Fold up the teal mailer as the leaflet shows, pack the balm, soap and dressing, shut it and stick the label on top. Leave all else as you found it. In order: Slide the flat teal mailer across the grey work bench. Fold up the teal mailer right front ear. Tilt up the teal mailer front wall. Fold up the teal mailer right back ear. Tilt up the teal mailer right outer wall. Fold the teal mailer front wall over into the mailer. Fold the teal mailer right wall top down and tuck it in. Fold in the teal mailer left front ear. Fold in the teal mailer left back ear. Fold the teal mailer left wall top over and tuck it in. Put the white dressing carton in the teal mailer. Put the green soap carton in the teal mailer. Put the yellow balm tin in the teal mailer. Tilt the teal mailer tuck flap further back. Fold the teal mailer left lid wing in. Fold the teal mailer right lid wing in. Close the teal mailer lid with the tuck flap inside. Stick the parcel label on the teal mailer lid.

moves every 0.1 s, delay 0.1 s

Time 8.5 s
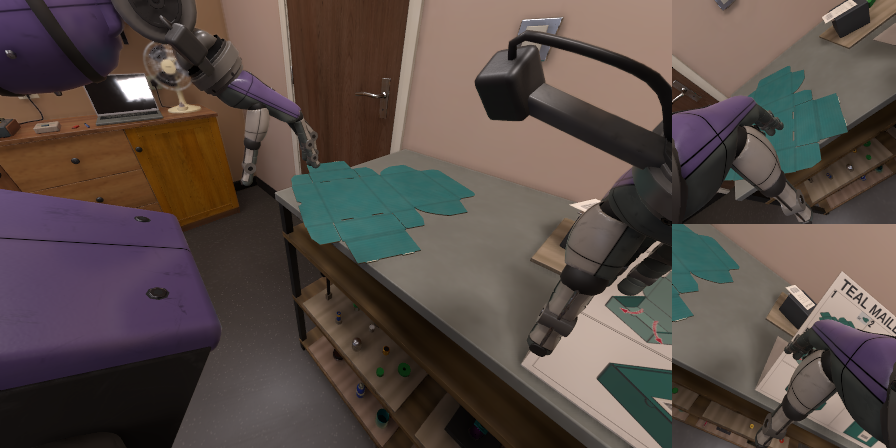C535 R546544287500600500580500560096t515488623i521606624m504606625r487607622e581499220 L475540347500600500420500440096t515512623i521394624m504394625r487393622e394504293 E553535

hold
E491501
E470502
E438504
E405507
E376509
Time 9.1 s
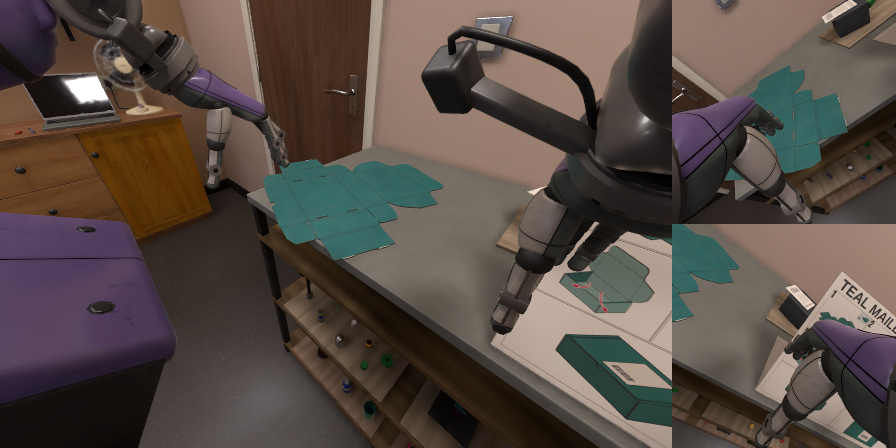C536 R534543296500600500566500575096t515488623i521606624m504606625r487607622e582499238 L452539340500600500434500425096t515512623i521394624m504394625r487393622e384504271 E541536

E357511
E350511
E357510
E374509
E403507
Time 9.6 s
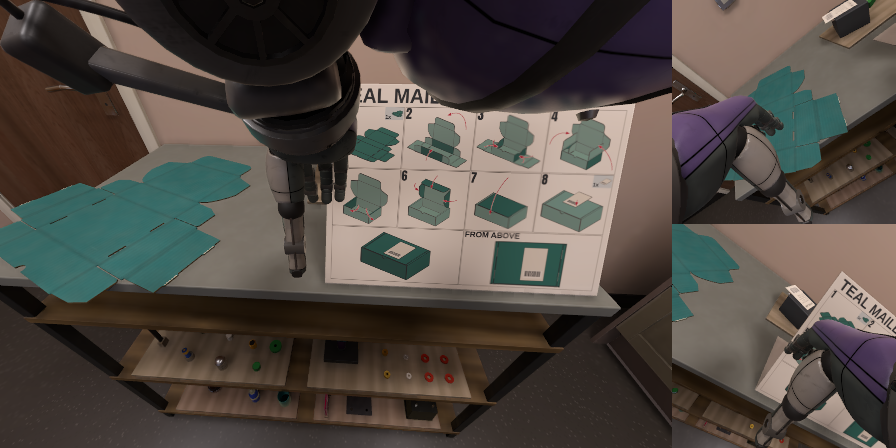C538 R484542305500600500503500600096t515488623i521606624m504606625r487607622e558498291 L393538287500600500497500400096t515512623i521394624m504394625r487393622e384503191 E502539

E439504
hold
hold
hold
hold
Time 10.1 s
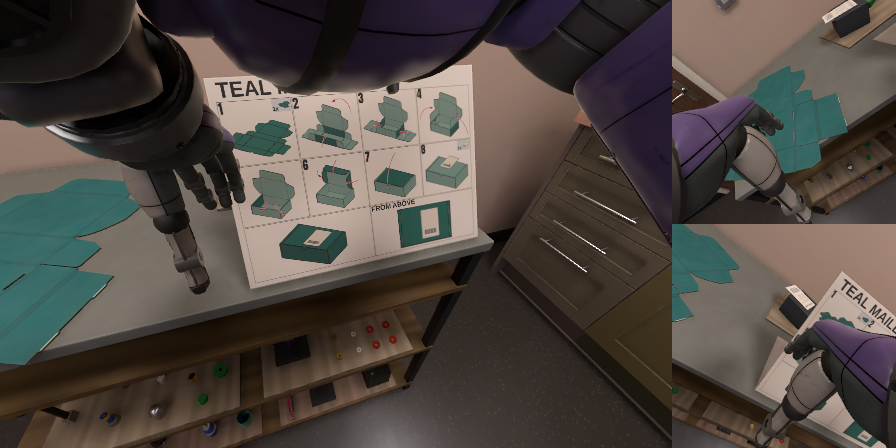C540 R465542299500600500475500597096t515488623i521606624m504606625r487607622e540497306 L382538257500600500525500403096t515512623i521394624m504394625r487393622e400503161 E486540

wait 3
B500501500
B500504500
B499507500
B499510501
B498513501
B498516501
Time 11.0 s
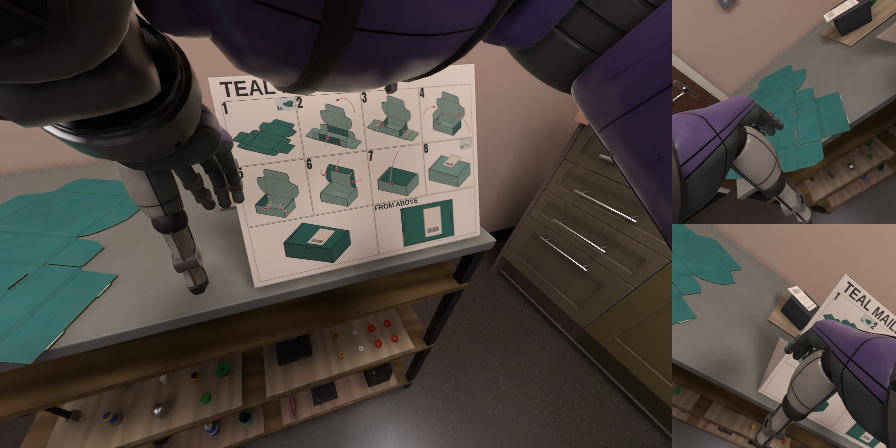C540 R465542299500600500475500597096t515488623i521606624m504606625r487607622e540497306 L382538257500600500525500403096t515512623i521394624m504394625r487393622e400503161 E486540

B498519500
B498522501
B498525501
B497527501
B497529501
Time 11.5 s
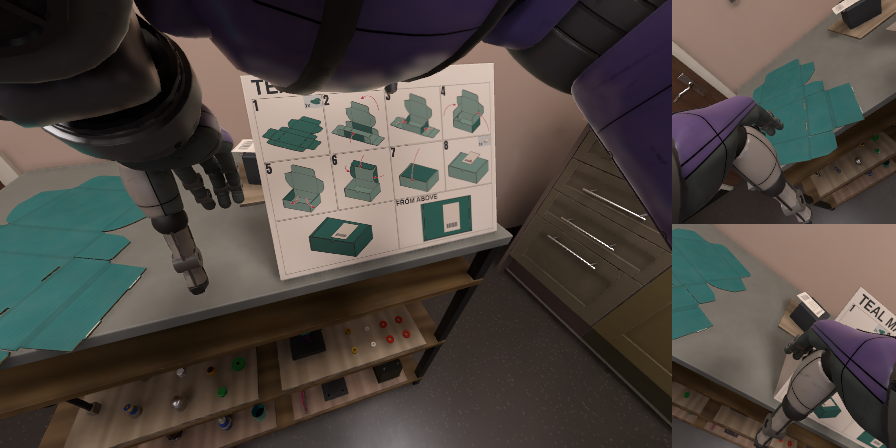C540 R465542299500600500475500597096t515488623i521606624m504606625r487607622e540497306 L382538257500600500525500403096t515512623i521394624m504394625r487393622e400503161 E486540

B496531501
B496533502
B496535502
B497536501
B496538501
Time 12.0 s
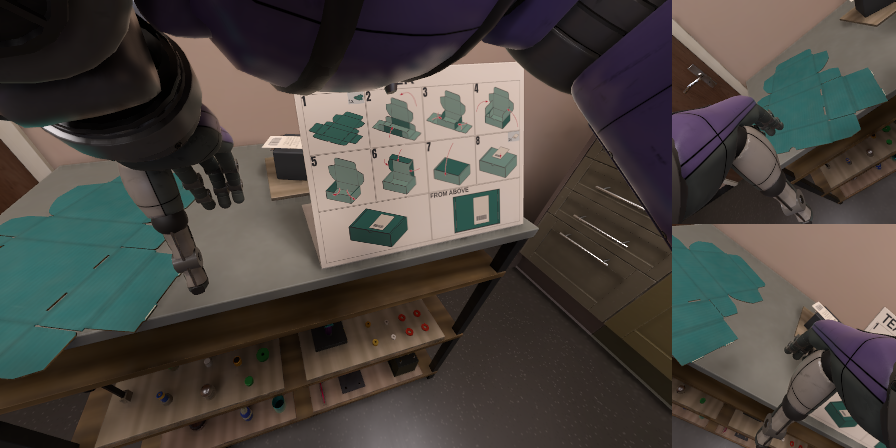C540 R465542299500600500475500597096t515488623i521606624m504606625r487607622e538497305 L382538257500600500525500403096t515512623i521394624m504394625r487393622e398503161 E486540

B496538502
B496539502
B496540502
B495541501
B495541501
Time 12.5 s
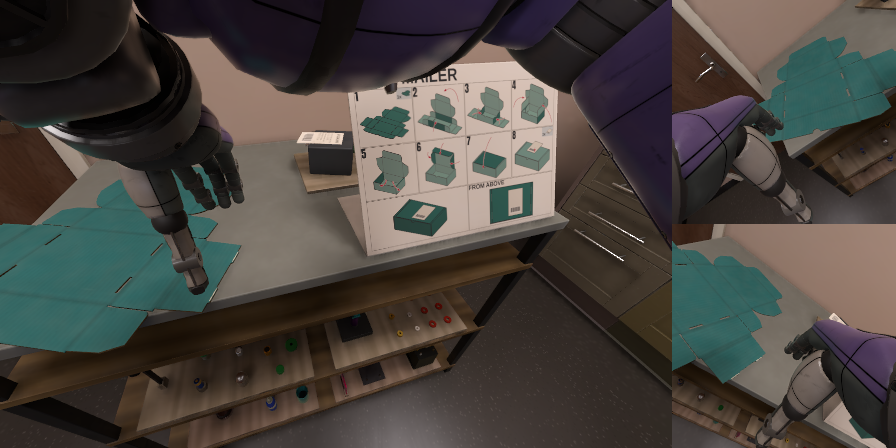C540 R465542299500600500475500597096t515488623i521606624m504606625r487607622e540497306 L382538257500600500525500403096t515512623i521394624m504394625r487393622e400503161 E486540

B496541502
B496540502
B496538502
B496537501
B496537501
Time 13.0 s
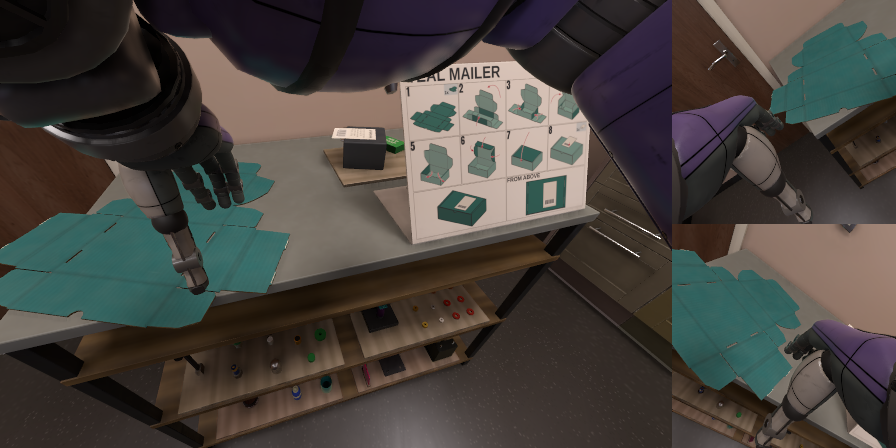C540 R465542299500600500475500597096t515488623i521606624m504606625r487607622e538497305 L382538257500600500525500403096t515512623i521394624m504394625r487393622e398503161 E486540

B496536501
B496534502
B497532502
B497530501
B497528501
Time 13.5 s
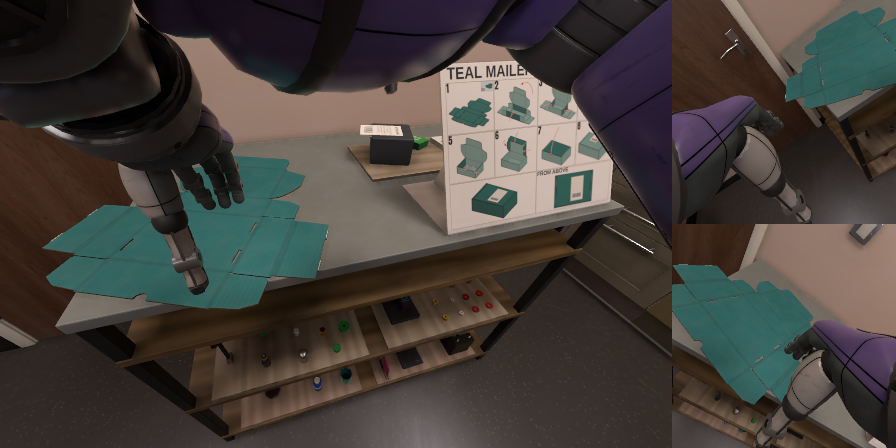C540 R465542299500600500475500597096t515488623i521606624m504606625r487607622e540497306 L382538257500600500525500403096t515512623i521394624m504394625r487393622e400503162 E486540

B497525501
B497523501
B498520501
B498517501
B499514501
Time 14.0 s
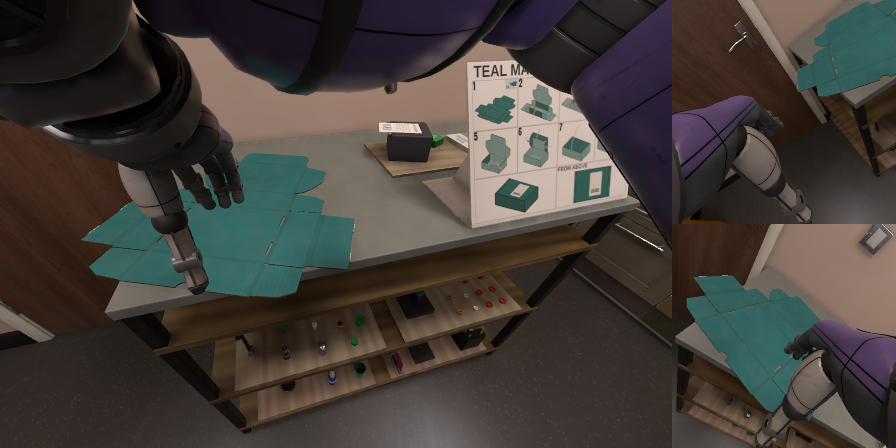C539 R465542299500600500475500597096t515488623i521606624m504606625r487607622e539497306 L382538257500600500525500403096t515512623i521394624m504394625r487393622e399503161 E486540

B499512500
B499509500
B499505500
hold
hold
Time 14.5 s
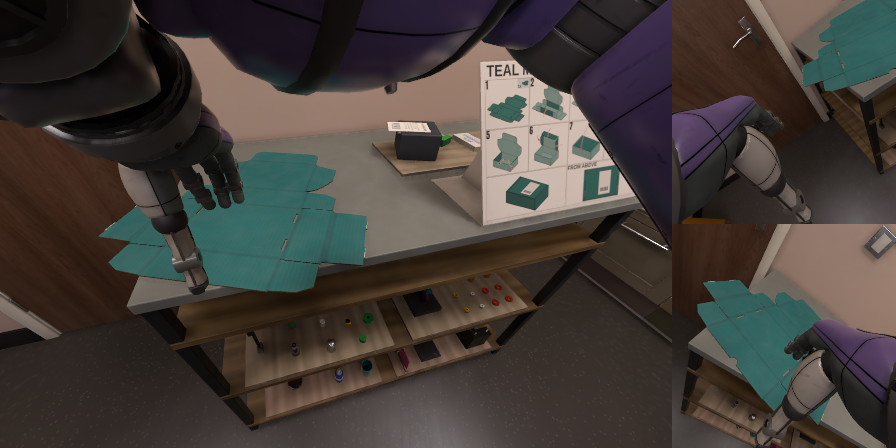C539 R465542299500600500476500597096t515488623i521606624m504606625r487607622e540497306 L382538257500600500525500403096t515512623i521394624m504394625r487393622e400503162 E486540

hold
hold
hold
hold
R498503497497500501500
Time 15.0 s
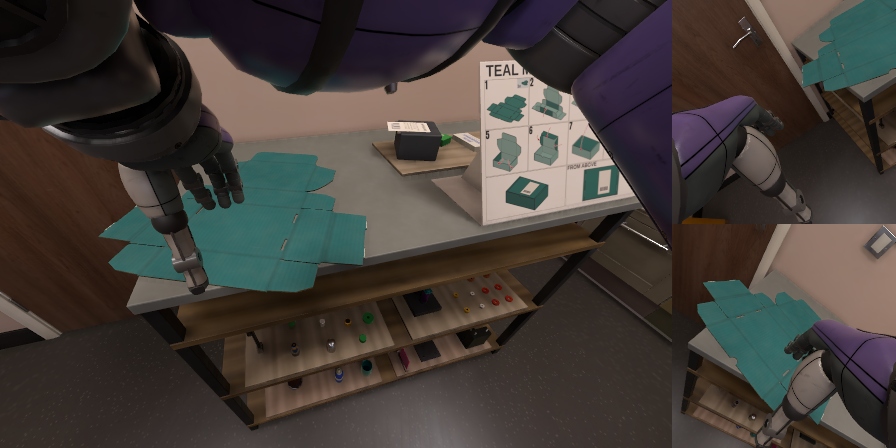C540 R465542299500600500475500597096t515488623i521606624m504606625r487607622e540497306 L382538257500600500525500403096t515512623i521394624m504394625r487393622e400503161 E486540

R495506493492501503500
R492510488486502506500e501509504
R488512482480504509500e501512505
R485513475474506510500e502516507
R482510470468508512500e502521508
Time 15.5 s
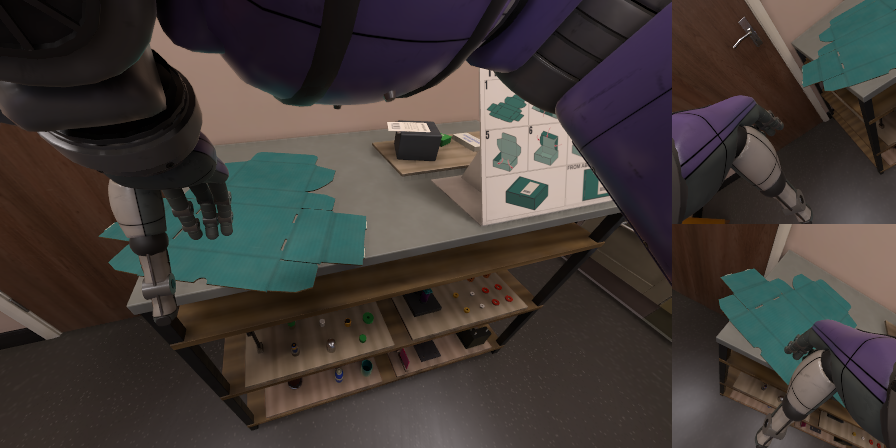C540 R459547290488595471479526594096t515488623i521606624m504606625r487607622e540503308 L382538257500600500525500403096t515512623i521394624m504394625r487393622e400503161 E486540

R479505467462511513500e502526509
R476498464455514514500e504532510
R474488465450518514500e505534509
R472476471443522512500e505538508
R471464483438525510500e506539506
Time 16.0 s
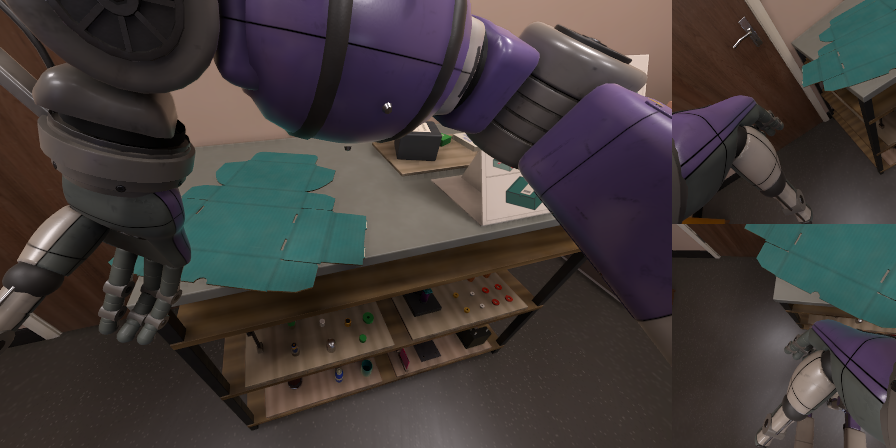C540 R445541270453538421488586549096t515488623i521606624m504606625r487607622e542519313 L382538257500600500525500403096t515512623i521394624m504394625r487393622e400503161 E486540

R470456500432528508500e507543504
R472451522426530505500e510548502
R476453548421531502500e510551499
R482462574416531499500e512550496
R491477594416529499500e514545493
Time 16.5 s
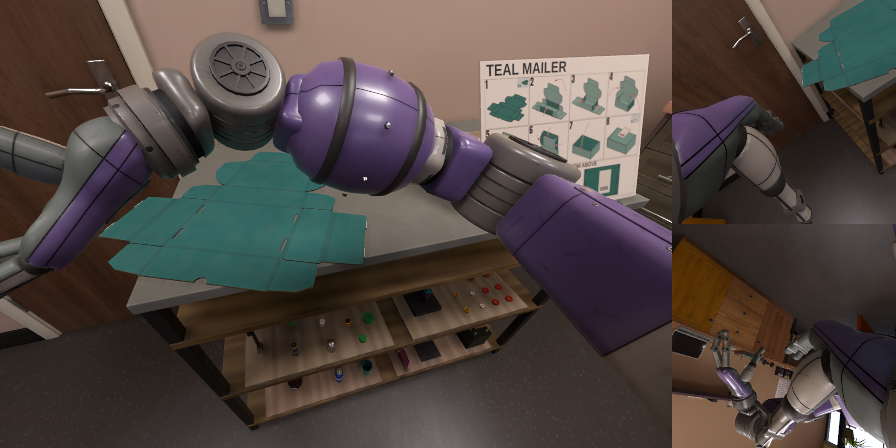C540 R430514289417449476476570432096t515488623i521606624m504606625r487607622e546543313 L382538257500600500525500403096t515512623i521394624m504394625r487393622e400503161 E486540

R502495604419526499500e515541491
R514512608422524500500e517535490
R525527606424524500500
R533540598428523500500
R538546584433523500500
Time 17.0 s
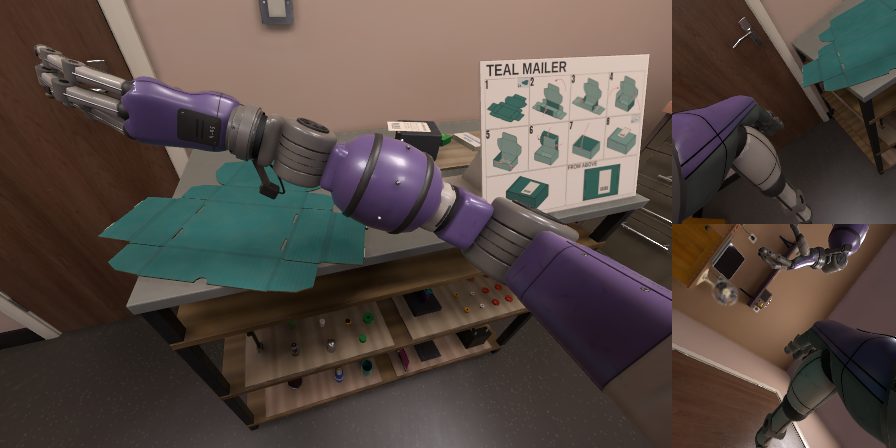C540 R439524346429491570440455434096t515488623i521606624m504606625r487607622e556558309 L382538257500600500525500403096t515512623i521394624m504394625r487393622e400503161 E486540

R538541565443522500500
R539532550452522499500
R540522539459522499500
R541516531463523500500e513483502
R541512523468522501500e513481502
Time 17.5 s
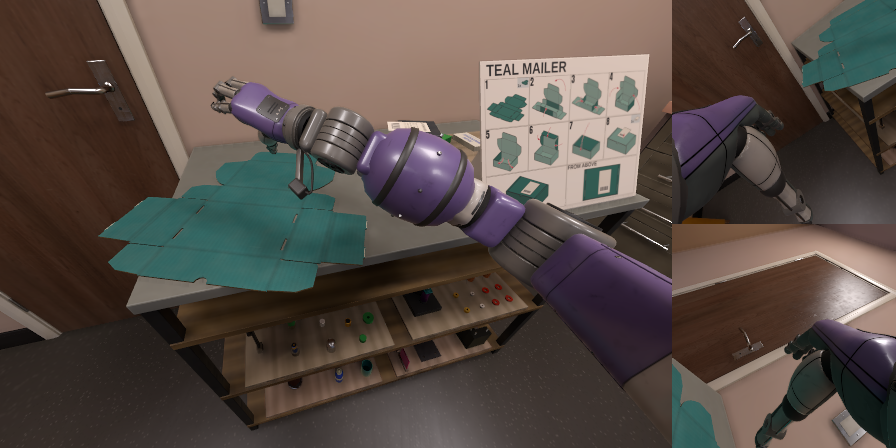C540 R458541371456552573430429509096t515488623i521606624m504606625r487607622e562556308 L382538257500600500525500403096t515512623i521394624m504394625r487393622e400503161 E486540

R541510517472522501500e512482502
R539509512475521501500e510484501
R537507508477521502500e509485501
R535505504480520502500e508487500
R531506501483517501500e507489500
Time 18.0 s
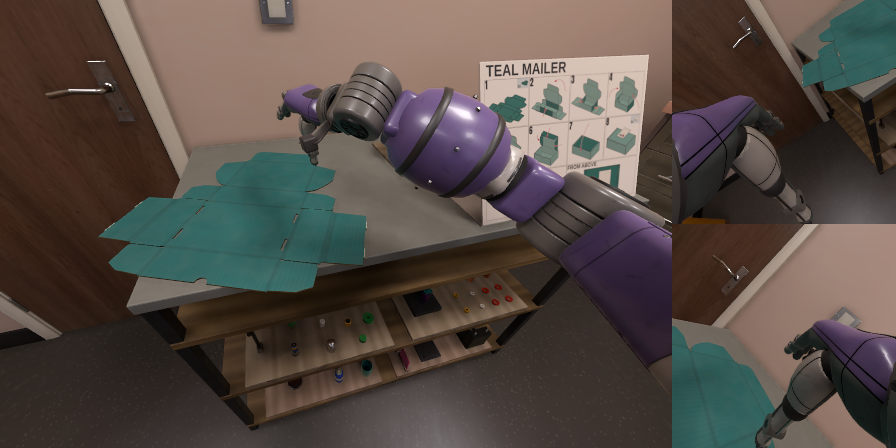C540 R482548378480584550450448569096t515488623i521606624m504606625r487607622e569546309 L382538257500600500525500403096t515512623i521394624m504394625r487393622e400503161 E486540

R527503500486515501500e506489500
R523503499489513501500e505492500
R519502498491511501500e505494499
R513501498494508500500e504495499
R508500499496505500500
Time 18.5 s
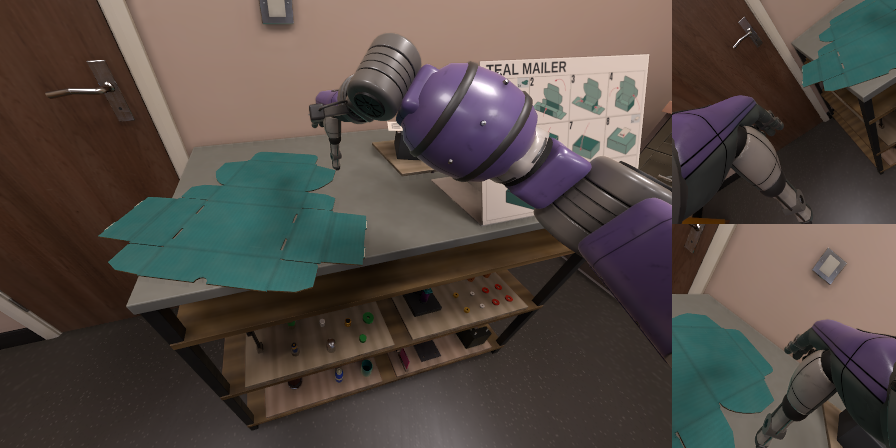C540 R493550376488592536468462587096t515488623i521606624m504606625r487607622e572542309 L382538257500600500525500403096t515512623i521394624m504394625r487393622e400503161 E486540

hold
R501500500
hold
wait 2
L499500502
L497501505501500500500
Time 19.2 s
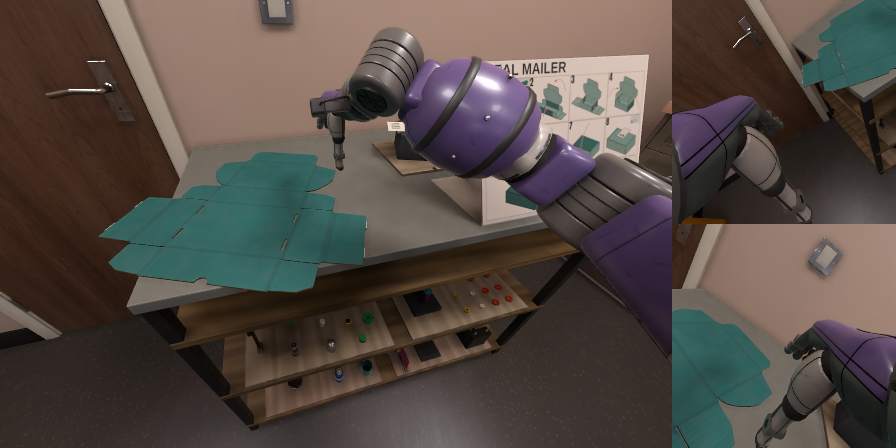C540 R494550376488593535470463588096t515488623i521606624m504606625r487607622e572542309 L382538257500600500525500403096t515512623i521394624m504394625r487393622e400503162 E486540

L494503510501501501500e489508507
L492504516502502501500e482514512
L490505522503502501500e478517518
L488506527504501502500e477519520
L488508533504502502500e475521526
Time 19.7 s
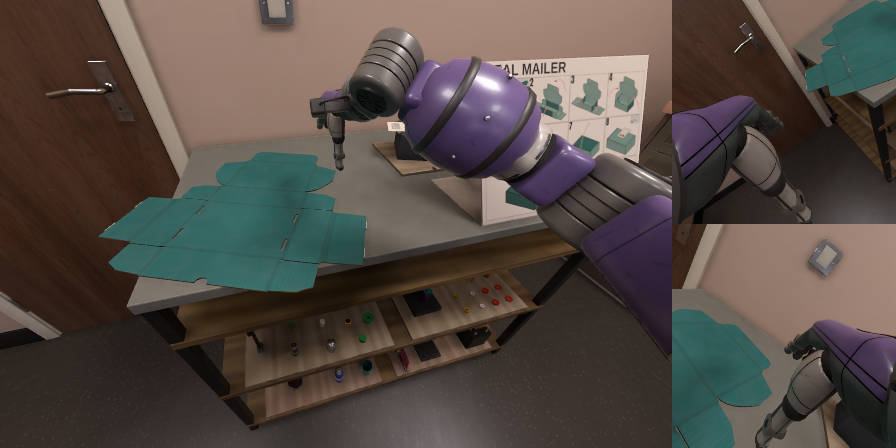C540 R494550376488593535470463588096t515488623i521606624m504606625r487607622e572542309 L377540267498600504522505403096t515512623i521394624m504394625r487393622e391510169 E486540

L489508539505502502500e473525532
L491509544505502502500e474526536
L493510549506501502500e476527542
L497511553506501502500e479529545
L501510556507501502500
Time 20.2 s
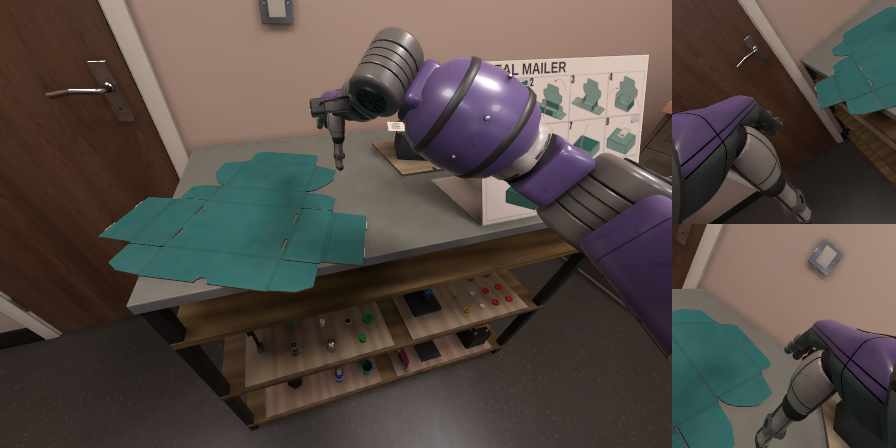C540 R494550376488593535470463588096t515488623i521606624m504606625r487607622e572542309 L373545291496599514519514403096t515512623i521394624m504394625r487393622e377524190 E486540

L506509558507501502500
L511508558507500502500e492528553
L515508558507500501500e498526554
L518505554507500501500e502521549
L522506550506500501500e506520548
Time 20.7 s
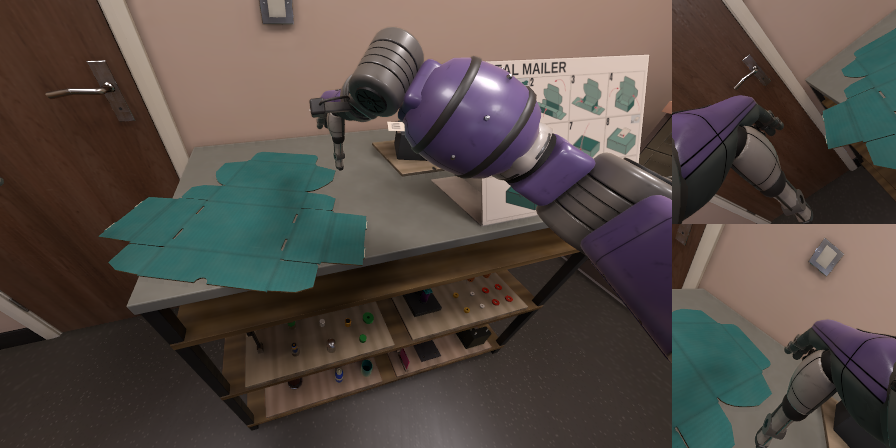C540 R494550376488593535470463588096t515488623i521606624m504606625r487607622e572542309 L377549319494597524518525405096t515512623i521394624m504394625r487393622e374536213 E486540

L523503545506500501500e509519544
L523502540505500500500e510514538
L521502534504500500500e511512533
L519500527504500501500
L516501520503500500500
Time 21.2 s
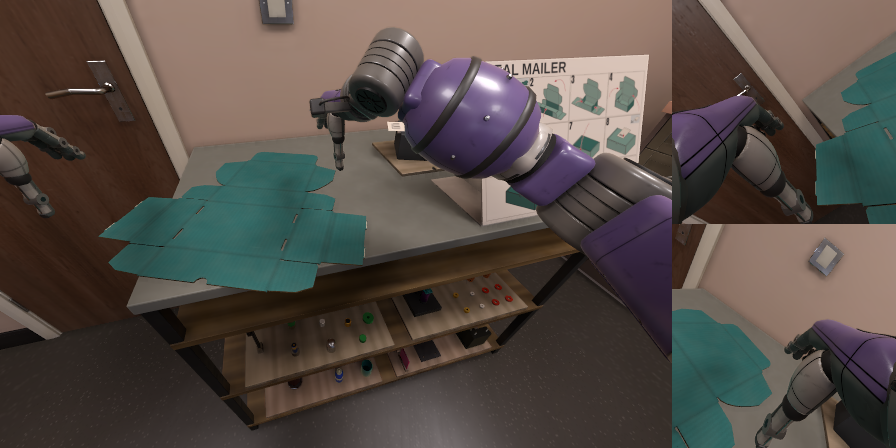C540 R494550376488593535470463588096t515488623i521606624m504606625r487607622e572542309 L389550341494595532518533407096t515512623i521394624m504394625r487393622e378545236 E486540

L510500512502500500500
L505500506
hold
hold
hold
R500511500 L500511500
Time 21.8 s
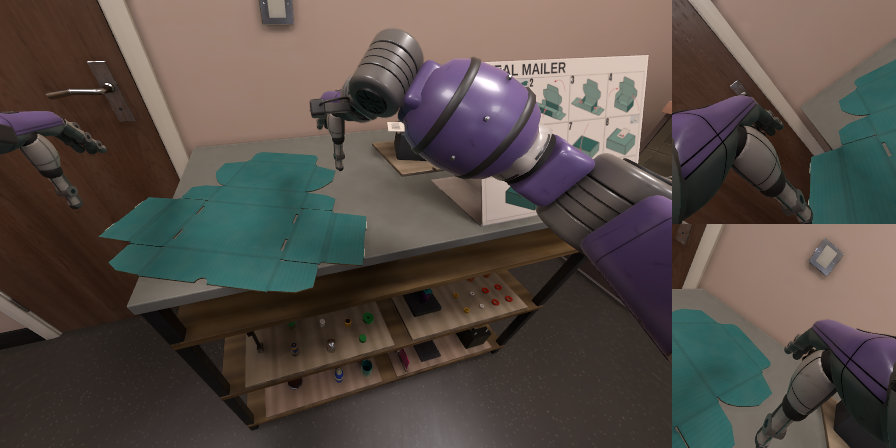C540 R494550376488593535470463588096t515488623i521606624m504606625r487607622e572542309 L393551346493594534518535408096t515512623i521394624m504394625r487393622e381547242 E486540

R500523500 L500522500
R501534500 L500533500
R500538500 L500537500
R500537500 L500537499
R500532500 L500531499501500500500
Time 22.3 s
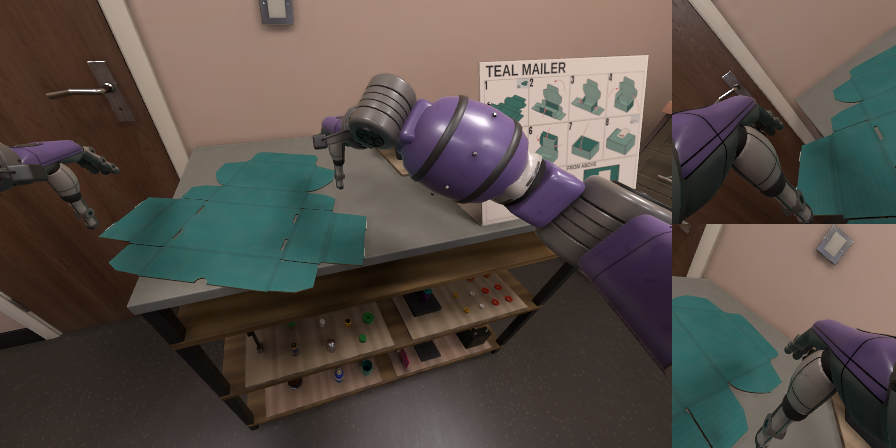C540 R494565376488593535470464588096t515488623i521606624m504606625r487607622e574551306 L393565346493594534518535408096t515512623i521394624m504394625r487393622e381553237 E486540

R500525500e503509497 L500524500
R500518500 L500517500
R500509500 L500510500
hold
hold
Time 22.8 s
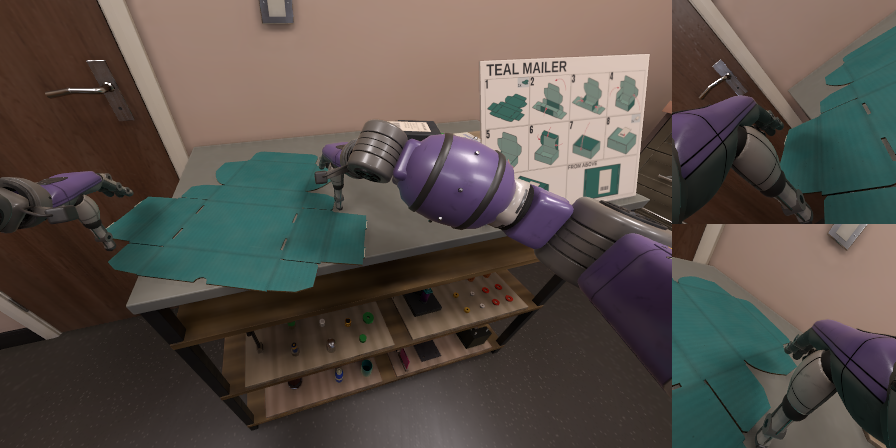C540 R494574376488593535470463588096t515488623i521606624m504606625r487607622e575553305 L393574345493593535518536408096t515512623i521394624m504394625r487393622e381556235 E486540

hold
R500503500
R500504500
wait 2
R496503498 L504501504
R492502494 L508501508
R490502489500500500500t502498500 L507502508
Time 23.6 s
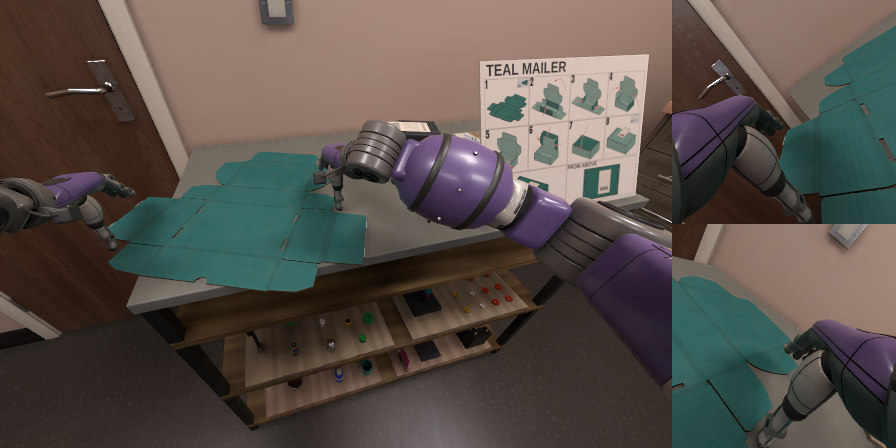C540 R493574375488593534470464588096t513489623i521606624m504606625r487607622e574554306 L394574347493593535517536408096t515512623i521394624m504394625r487393622e382557237 E486540

R491502483499500500500 L503501506501500500500
R494502474497500499500 L497500505
R496503467496500499500t504498500 L494500506501500500500
R496503463495500499500t505498500e503500498 L493500508502500500500t503500500
R496503462495500498500t506499500e502499499 L494499510502500500500t504500500
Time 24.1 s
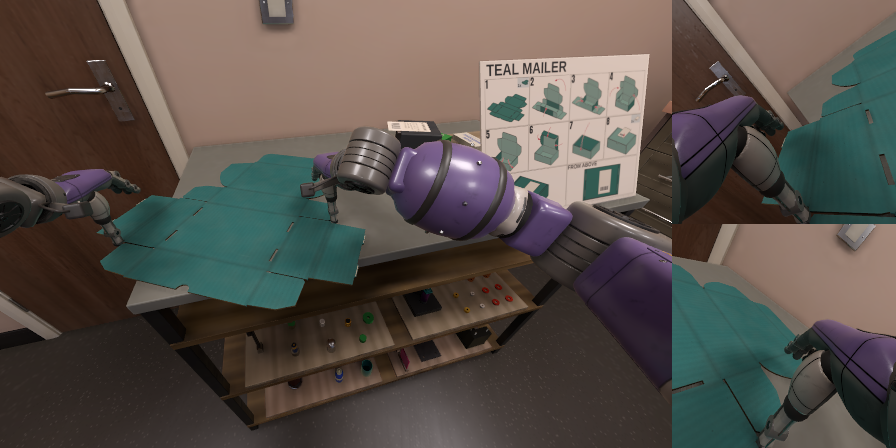C540 R490576361490595529469470590096t512488623i521606624m504606625r487607622e574555305 L393575350493593537517537409096t512512623i521394624m504394625r487393622e383557240 E486540

R495503462496500498500e499501500 L495499512502500501500
R494503462495501499500t505500500e496502501 L497500514502500501500t504501500
R492503462495500499500 L499500515502499500500t504501500
R491503462495500498500t504501500 L501500516502499500500t505501500
R490503462495500498500t506501501 L503500517503500500500
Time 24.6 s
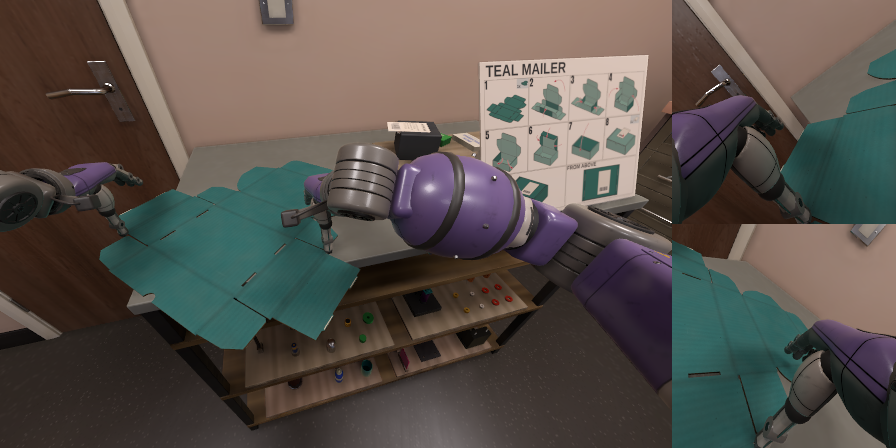C540 R488577342493597521468478592096t515486622i521606624m504606625r487607622e572556305 L391574358492591540517540410096t514512623i521394624m504394625r487393622e386558245 E486540

R488503463495500499500 L505500518503500500500
R486502464496500499500t506502501 L507500519
R485502464496500499500t504503501e476502506 L509500521502499501500t505501500
R486502469497501499500t503504501 L510500520503499501500
R487502474498501499500t501503501 L510500517
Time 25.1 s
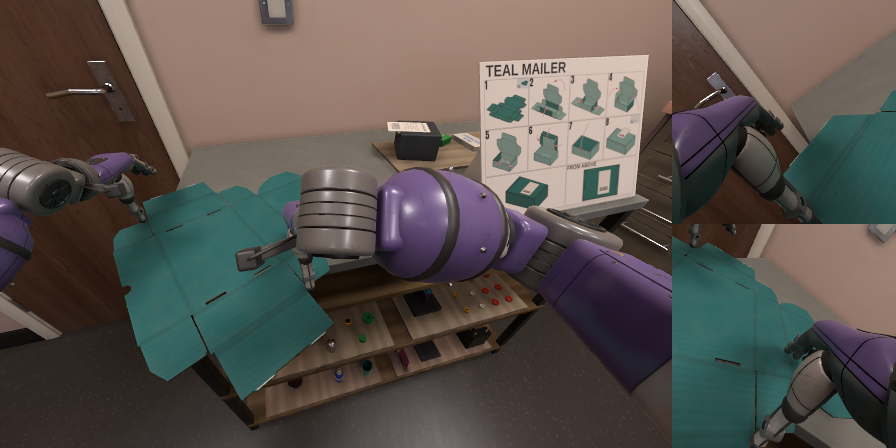C540 R481578323495599514468485594096t519487623i521606624m504606625r487607622e562558308 L395574368492590543516544412096t517512623i521394624m504394625r487393622e391559254 E486540

R492501485t500503501 L507500510502500500500t502500499
Rt499502501
Lt502500499
Rt499501500
Rt499501500 Lt502500500
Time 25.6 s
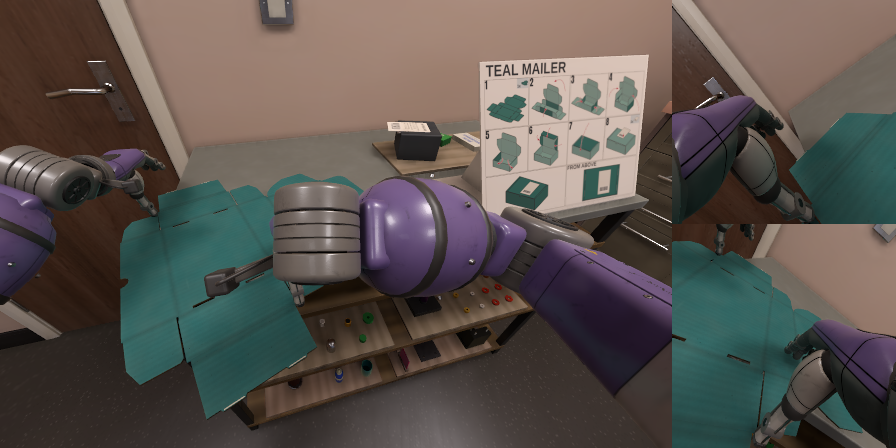C540 R479578319496599513469486594096t517489623i521606624m504606625r487607622e558558308 L397574371492589545516546412096t517512622i521394624m504394625r487393622e393560256 E486540

Rt498501500 Lt500499500
Lt502498500
Rt498500500 Lt499497501
Lt502497501
Rt499501500 Lt501498501
R500499500t499500500 L500499500t500498500
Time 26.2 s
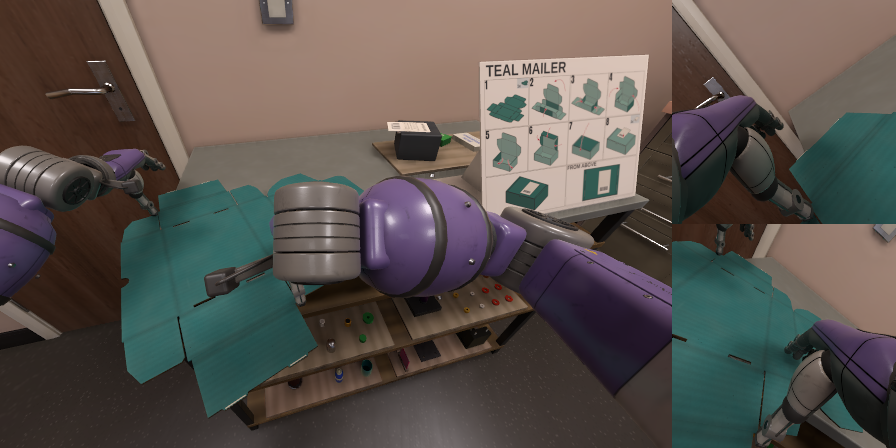C540 R479578319496599514469486594096t515489623i521606624m504606625r487607622e558558308 L397574371492589545516546413096t517510623i521394624m504394625r487393622e393560256 E486540

R499494500t500499500e497505496 L500494500t502499500e502497501
R499487500e495506492 L499486500t501499500e506494501
R500481500e494502489 L499479500t499503501e509490502
R500476500e494497490 L500476500t497504500e509487502
R500472500e491493491 L500471500t498504500e509483503
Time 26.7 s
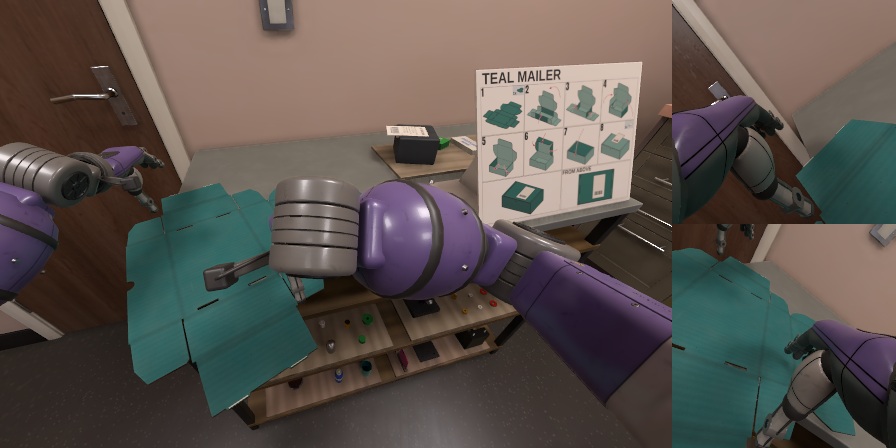C540 R479577320496599514469486594096t515488623i521606624m504606625r487607622e555564306 L396572372492589545516546413096t517509624i521394624m504394625r487393622e396561258 E486540

R500473500e493490492 L500473500t498502499e508482503
R500477500501500500500e496488493 L500476501e506482501
R500479500e496488493 L500479501e505483501
R500480500e497488493 L500481500e505484500
R499479500e496487493 L500479500501500500500e505483500
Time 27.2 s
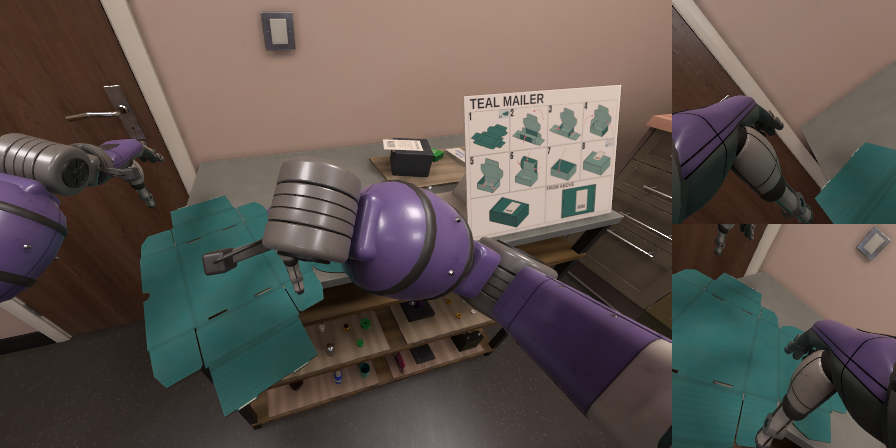C540 R478575323496599514469485594096t515488623i521606624m504606625r487607622e551570305 L396570374492589545516546413096t515512623i521394624m504394625r487393622e398563261 E486540

R499478500e496486493 L500477500e505481500
R500477500e496486493 L500477500e506480501
R500479500e497487492 L500479500e507480501
R500480500e496488491 L500480500e507481501
R500481500e495489489 L500481500e508481501
